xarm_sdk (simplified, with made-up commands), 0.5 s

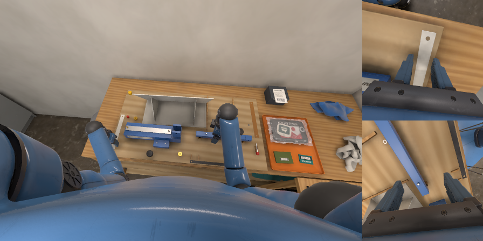R 423 -155 957, 0 0 -100, -96 28 0, 86. L 359 442 826, 0 0 -100, 1 100 0, 39. Base. Camera 94 6 1711, 46 4 -89, 9 -100 0
right.set_servo_cartesian([422.6, -154.6, 957.0, 180.0, -0.2, -106.1])
right.set_gripper_position(776)
left.set_servo_cartesian([359.0, 442.4, 825.8, -179.8, -0.2, 179.6])
left.set_gripper_position(355)
base.move(0.0, 0.0, 0.0)

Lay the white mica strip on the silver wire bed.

right.set_servo_cartesian([422.5, -154.8, 957.0, 180.0, -0.2, -106.1])
left.set_servo_cartesian([359.1, 442.6, 821.8, -180.0, 0.1, 179.6])
left.set_gripper_position(2)
base.move(-0.1, 0.1, 0.0)
